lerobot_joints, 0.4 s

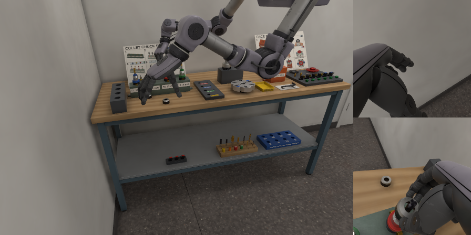R joints 14 38 83 73 -82 -47, 475 -417 999, -15 14 -98, 69 73 0, 35, tips 15 21 125, 23 70 126, 5 70 125, -12 42 56, -28 40 51. L joints 20 -3 102 -3 -85 -1, 569 255 1085, 0 0 -100, -100 0 0, 96, tips 15 12 123, 26 -105 124, 5 -106 125, -16 -106 122, -40 -102 103. Torso joints 635. Base. Camera 612 882 1357, -12 -86 -49, -98 17 -5
{"right_j1.pos": 14.0, "right_j2.pos": 38.3, "right_j3.pos": 82.6, "right_j4.pos": 72.7, "right_j5.pos": -82.0, "right_j6.pos": -47.1, "right_grip.pos": 36, "right_thumb_x.pos": 14.5, "right_thumb_y.pos": 20.5, "right_thumb_z.pos": 124.6, "right_index_x.pos": 22.6, "right_index_y.pos": 70.3, "right_index_z.pos": 125.5, "right_middle_x.pos": 5.0, "right_middle_y.pos": 69.9, "right_middle_z.pos": 125.1, "right_ring_x.pos": -11.7, "right_ring_y.pos": 42.3, "right_ring_z.pos": 56.3, "right_little_x.pos": -27.6, "right_little_y.pos": 39.5, "right_little_z.pos": 51.0, "left_j1.pos": 20.0, "left_j2.pos": -2.9, "left_j3.pos": 101.6, "left_j4.pos": -2.8, "left_j5.pos": -84.6, "left_j6.pos": -0.6, "left_grip.pos": 100, "left_thumb_x.pos": 15.0, "left_thumb_y.pos": 12.0, "left_thumb_z.pos": 123.1, "left_index_x.pos": 25.9, "left_index_y.pos": -105.4, "left_index_z.pos": 124.4, "left_middle_x.pos": 5.0, "left_middle_y.pos": -106.2, "left_middle_z.pos": 125.3, "left_ring_x.pos": -16.1, "left_ring_y.pos": -106.3, "left_ring_z.pos": 121.7, "left_little_x.pos": -39.7, "left_little_y.pos": -102.0, "left_little_z.pos": 103.2, "t1.pos": 635.1, "forward.pos": 0.0, "left.pos": 0.0, "turn_left.pos": 0.0}

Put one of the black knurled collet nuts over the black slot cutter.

{"right_j1.pos": 14.4, "right_j2.pos": 37.0, "right_j3.pos": 80.3, "right_j4.pos": 71.5, "right_j5.pos": -81.3, "right_j6.pos": -49.2, "right_grip.pos": 21, "right_thumb_x.pos": 16.6, "right_thumb_y.pos": 41.7, "right_thumb_z.pos": 119.6, "right_index_x.pos": 21.6, "right_index_y.pos": 58.1, "right_index_z.pos": 122.6, "right_middle_x.pos": 5.0, "right_middle_y.pos": 59.7, "right_middle_z.pos": 121.9, "right_ring_x.pos": -11.6, "right_ring_y.pos": 42.4, "right_ring_z.pos": 56.2, "right_little_x.pos": -27.3, "right_little_y.pos": 39.3, "right_little_z.pos": 51.5, "left_j1.pos": 20.0, "left_j2.pos": -2.9, "left_j3.pos": 101.6, "left_j4.pos": -2.7, "left_j5.pos": -84.6, "left_j6.pos": -0.6, "left_grip.pos": 100, "left_thumb_x.pos": 15.0, "left_thumb_y.pos": 12.0, "left_thumb_z.pos": 123.1, "left_index_x.pos": 25.9, "left_index_y.pos": -105.4, "left_index_z.pos": 124.4, "left_middle_x.pos": 5.0, "left_middle_y.pos": -106.2, "left_middle_z.pos": 125.3, "left_ring_x.pos": -16.1, "left_ring_y.pos": -106.3, "left_ring_z.pos": 121.7, "left_little_x.pos": -39.7, "left_little_y.pos": -102.0, "left_little_z.pos": 103.2, "t1.pos": 635.1, "forward.pos": 0.0, "left.pos": -0.2, "turn_left.pos": 0.0}
